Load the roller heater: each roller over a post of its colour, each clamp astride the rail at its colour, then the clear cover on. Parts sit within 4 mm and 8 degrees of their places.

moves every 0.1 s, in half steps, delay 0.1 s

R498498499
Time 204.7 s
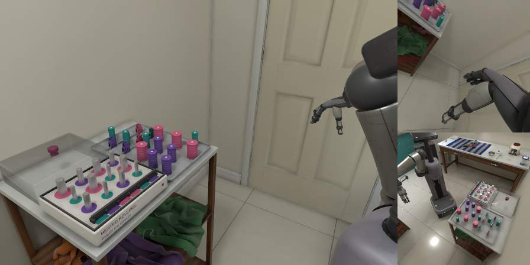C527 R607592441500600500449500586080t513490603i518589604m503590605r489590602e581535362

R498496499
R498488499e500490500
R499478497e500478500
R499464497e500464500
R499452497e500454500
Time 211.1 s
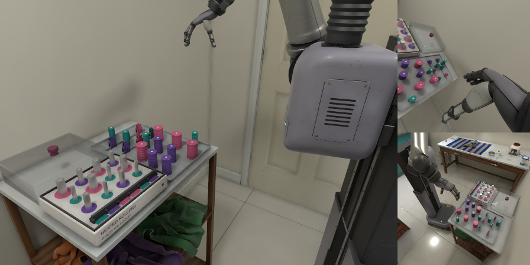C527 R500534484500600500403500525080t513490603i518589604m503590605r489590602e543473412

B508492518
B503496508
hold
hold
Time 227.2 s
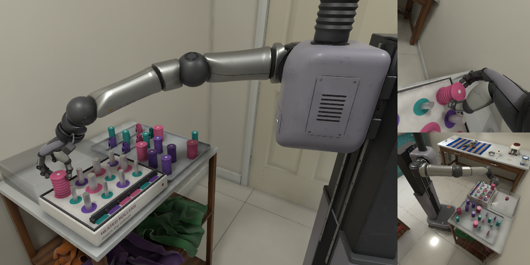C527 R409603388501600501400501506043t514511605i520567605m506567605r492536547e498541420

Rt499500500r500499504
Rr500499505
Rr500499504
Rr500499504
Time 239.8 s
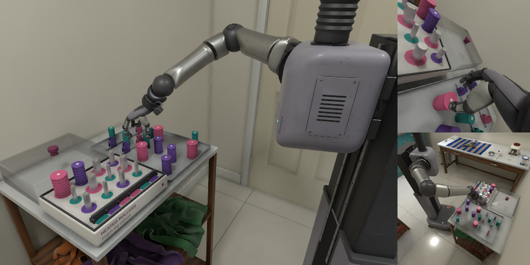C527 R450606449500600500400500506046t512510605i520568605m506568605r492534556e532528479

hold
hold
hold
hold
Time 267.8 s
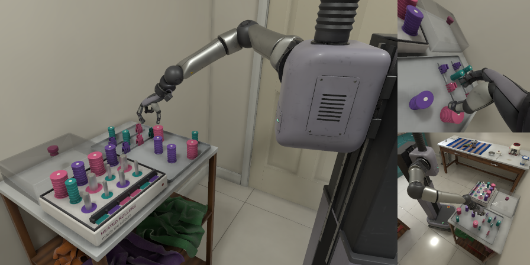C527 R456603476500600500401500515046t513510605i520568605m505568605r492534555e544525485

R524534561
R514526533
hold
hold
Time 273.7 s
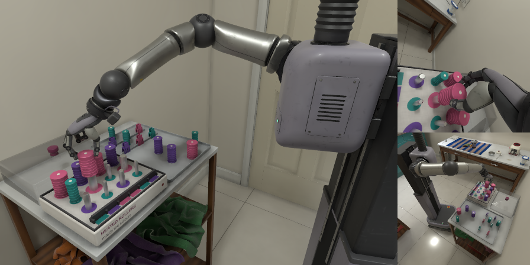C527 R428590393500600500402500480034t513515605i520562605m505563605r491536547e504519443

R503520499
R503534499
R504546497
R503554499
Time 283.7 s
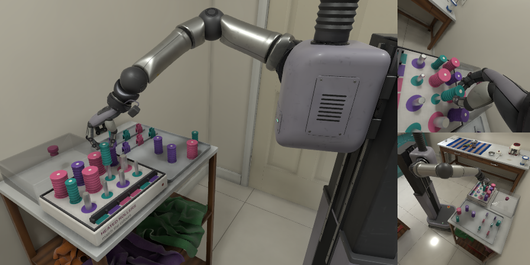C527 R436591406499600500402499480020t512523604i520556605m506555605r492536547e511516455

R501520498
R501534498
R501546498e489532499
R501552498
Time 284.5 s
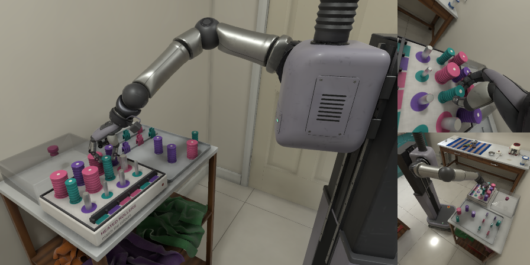C527 R436602405499600500402499480020t512523604i520556605m506555605r492536547e508522454

R502506496t500499500i500501500m500501500
Rt500498500i500502500m501502500
Rt500498500i500503500m500503500
R501500498m500502500
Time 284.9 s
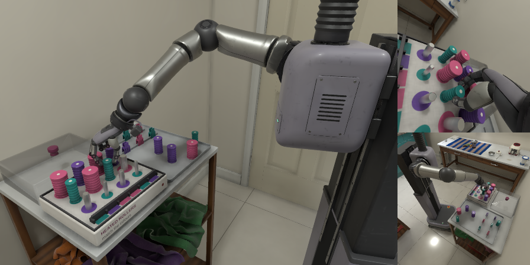C527 R436604405499600500402499480023t511521604i520558605m506557605r492536547e508523454

Rt500499500i500501500
Rt501498500r500499502
Rm500501500r500499504
Rr500498505
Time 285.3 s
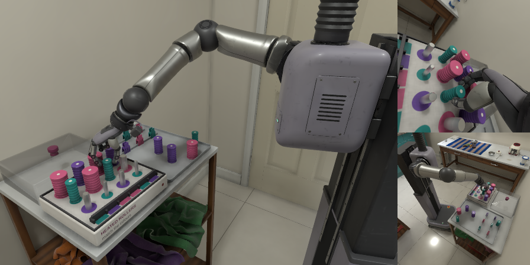C527 R436604405499600500402499480027t512520604i520560605m506559605r492535548e508523454

Rr500499505
Ri500501500r500499504
Rr500500503
R501490498
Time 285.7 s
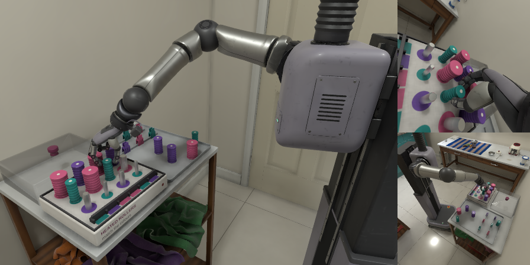C527 R436604405499600500402499480028t512519604i520560605m506560605r492533554e508523454

R503476499
R511460506t500491500i500508500m500509500
R526446519
R552448539500504500500
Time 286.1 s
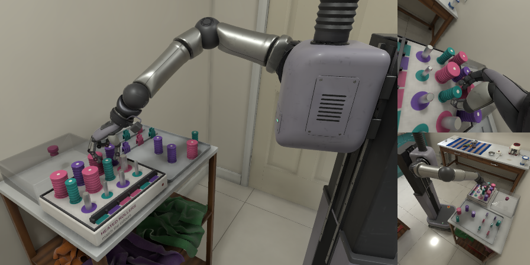C527 R436600406499600500402499480036t512515604i520564605m506564605r492534555e509522455

R578458562
R599474578500506500500e586480589
R609490588500506500500e598494596
R613500590498508499500e608508594
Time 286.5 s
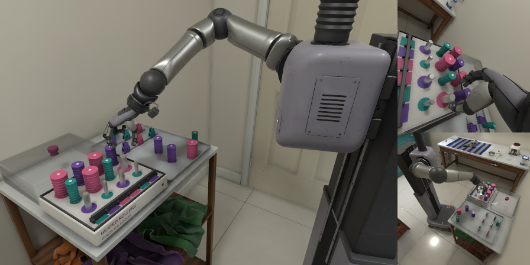C527 R448594416499600501402499483045t512510604i520568605m506569605r492534555e518516465

R613508590499508497500e617516587
R614512588499508497500e627528581
R612516587501506498500
R612518587501506498500
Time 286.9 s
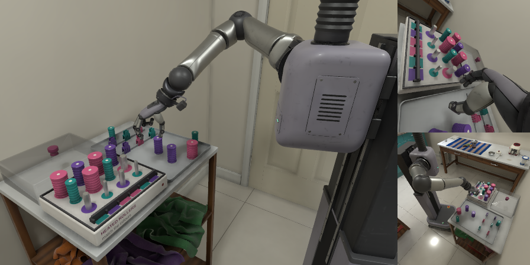C527 R466596431499600500401499487046t512510604i520568605m506569605r492534555e536518480

R612524587501506498500
R609530584501506498500
R607540580501506498500
R593548568498506499500
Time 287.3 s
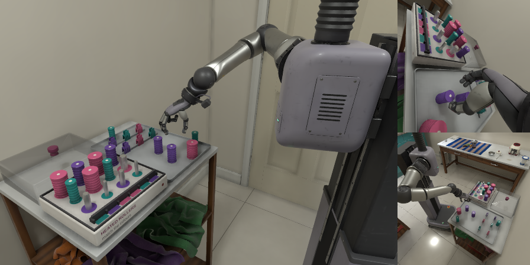C527 R484599446499600501400499490046t512510604i520568605m506569605r492534555e562528489

R573554550
R548550533
R526538519501502498500
R510522510
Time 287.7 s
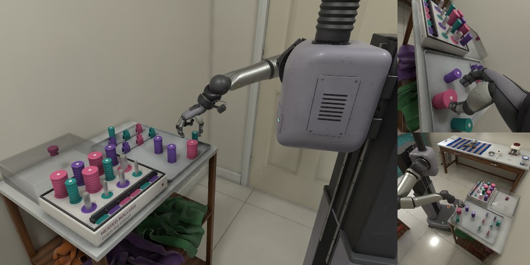C527 R495607454499600500400499492046t512510604i520568605m506569605r492534555e585548487

hold
R500504500
hold
hold
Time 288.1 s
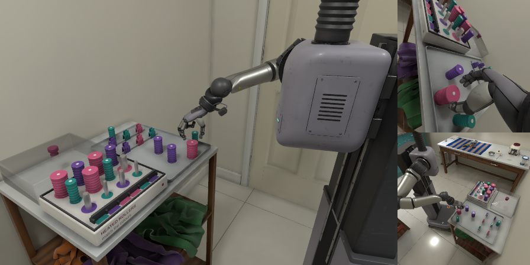C527 R496609456500600500400500493046t512510604i520568605m506569605r492534555e587550486

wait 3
R498500499
R496500498
hold
hold
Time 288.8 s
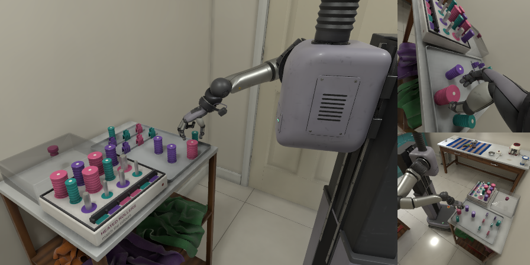C527 R496610456500600500400500493046t512510604i520568605m506569605r492534555e587550486

hold
R499510497
R501522498
R500530500
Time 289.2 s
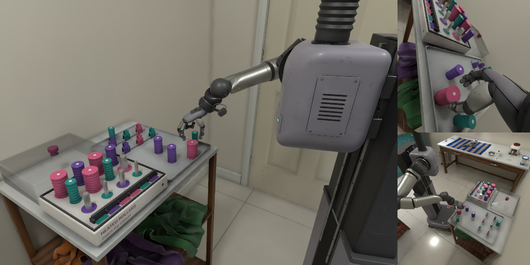C527 R496610455500600500400500493046t512510604i520568605m506569605r492534555e586549486

R500532500t500505500i500496500m500496500
R498524499t500506500i500495500
R499516497i500495500m500496500
Rt500504500i500495500m500496500
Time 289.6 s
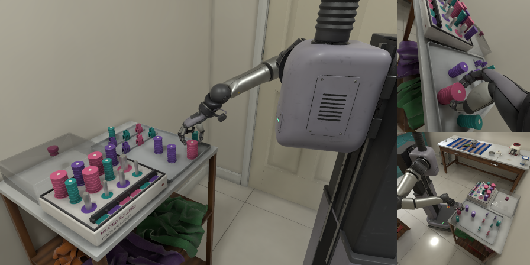C527 R496615456500600500400500493039t512514604i520565605m506566605r492534555e584548487

Rt500499500i500501500m500496500
Rm500498500
Rt501506500i500498500
Rt501514498i499493499m499497499r500500498
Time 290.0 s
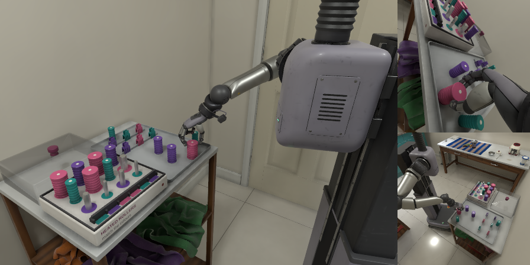C527 R496616456500600500400500493039t512513604i520565605m506563605r492534555e584547487

Rt501511499i500495500m499498500
Rt501510498i499495499m500496499r500500497
Rt501511498i499494499
R501490498t501512498i499492499m500494499r500500498
R501476498r500500498
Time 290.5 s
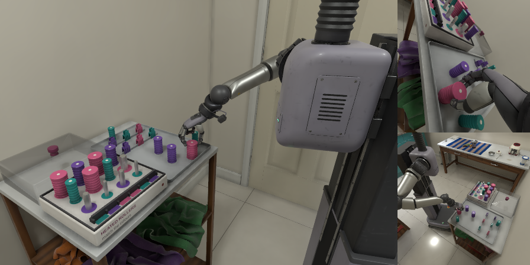C527 R496616456500600500400500493035t512516604i520564605m505563605r492534552e584547487

R496450495t501513498m500494499r500500498
R488418489i499492499r500500498
R468404476500498500500t501515497m500494498r500500498
R441410457500496500500t501516497i499491499m500493498r500501498
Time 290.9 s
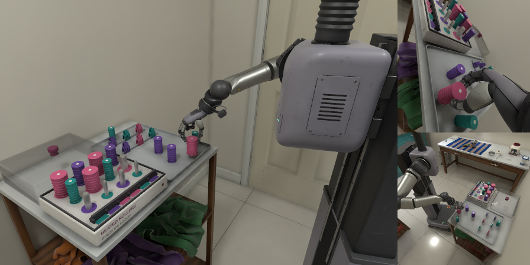C527 R495609455500600500400500493035t512516604i520564605m505563605r492534550e585548486

R416428441500494500500t501517496i499490498m500492498
R397446429501492498500r500501499e330352504
R388458422500492500500r500501499
R383464414500492500500
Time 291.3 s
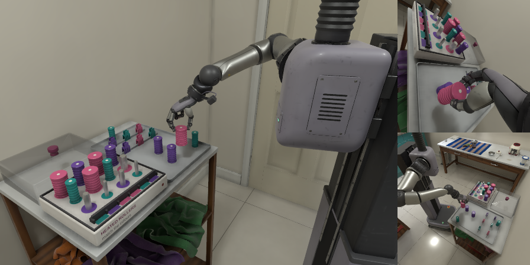C527 R484597448500600500400500491034t512516604i520563605m505562605r492535548e568532490

R383466410499492502500
R383468410499490502500
R383470410499490502500
R383474413499490502500e381472421
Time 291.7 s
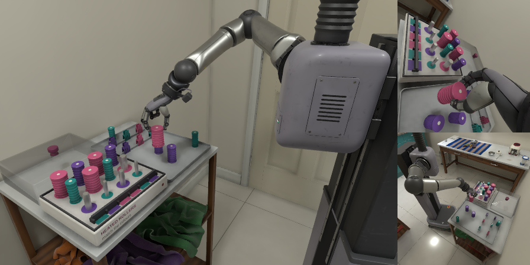C527 R466592435501600500401501486034t512516604i520563605m505562605r492535547e542516481

R393482420499492502500e397488425
R410494431499494502500e417502435
R434504449
R461510468
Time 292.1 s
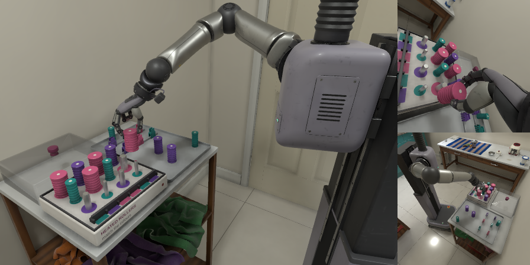C527 R448589422501600500402500482034t512516604i520563605m505562605r492535547e524512469

R482508483500498500500
R495506493
hold
hold
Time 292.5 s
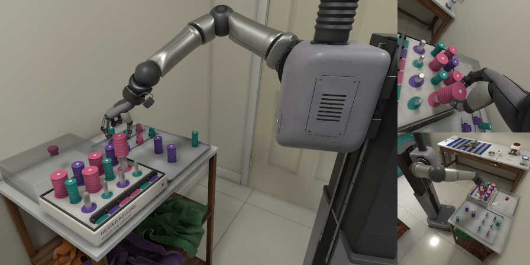C527 R443590418501600499402500481034t512516604i520563605m505562605r492535547e519514465

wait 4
R503496499
hold
hold
hold
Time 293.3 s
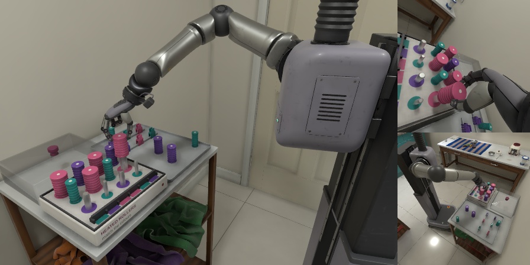C527 R443590418501600500402500480034t512516604i520563605m505562605r492535547e519514465

hold
R502502496504500502500
R502504496507500504500
R505512496
R504520497
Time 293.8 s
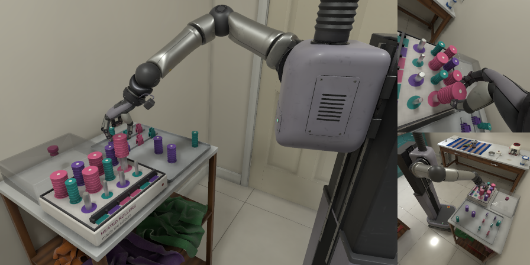C527 R443591418499600501402500480034t512516604i520563605m505562605r492535547e519513465

R502534496
R501548498
R501554498
R501550498
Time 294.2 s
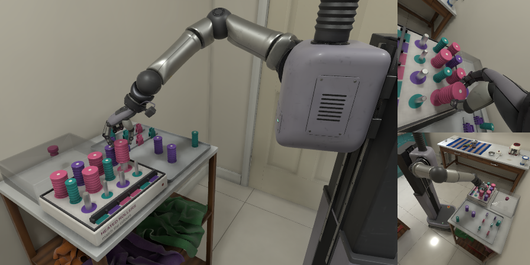C527 R443597418499600503402500480034t512516604i520563605m505562605r492535547e517516464

R501538498
R502526496t501513498i500493499m500495499
R502514496t500504500i500498500m500498500
Rt500499500i500501500m500501500
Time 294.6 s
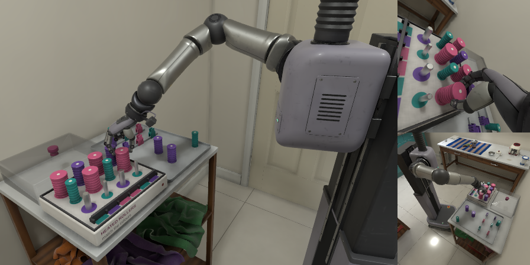C527 R443603418499600503402500480035t512515604i520563605m506562605r492535547e516519463

Rt500498500i499502500m500502500
Rt500497500i500503500m500503500
Rt500497500i500503500m500503500
hold
Rm500502500r500499504
Rt501500500
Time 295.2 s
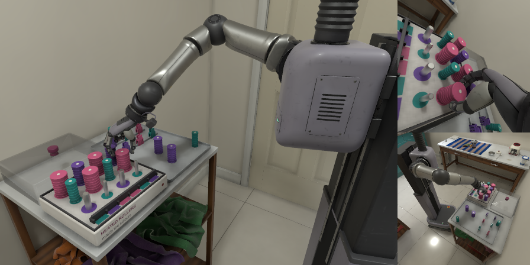C527 R443604418499600503402499480043t512511605i520567606m506567605r492535547e515520463

Rt501500500r500499505
Rr500499505
hold
hold
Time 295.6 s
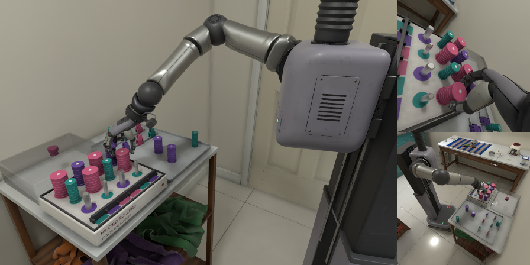C527 R443604418499600502402499480044t512511604i520567606m506567605r492534554e515520463

R501482498
R504464500t500503500i500497500m500497500
R515446510t500505500e525470516
R531440523t500503500e542468532
